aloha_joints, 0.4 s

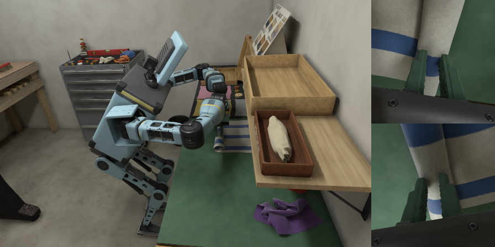R joints 130 23 -88 99 95 -93 -12, 505 -63 55, 0 0 -100, 100 -2 0, 17. L joints 132 28 -92 102 96 -91 -18, 508 95 54, 0 1 -100, -100 4 0, 17. Torso joints 266. Base. Camera 541 -1221 833, -16 84 -52, 99 13 -8
[2.311, 0.481, -1.600, 1.775, 1.671, -1.586, -0.320, 0.16, 2.265, 0.401, -1.540, 1.731, 1.650, -1.618, -0.215, 0.16, 0.266, 0.000, 0.000, 0.000]

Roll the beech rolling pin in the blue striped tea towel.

[2.302, 0.454, -1.598, 1.685, 1.664, -1.593, -0.382, 0.16, 2.258, 0.380, -1.541, 1.643, 1.640, -1.624, -0.282, 0.16, 0.266, 0.000, 0.000, 0.000]
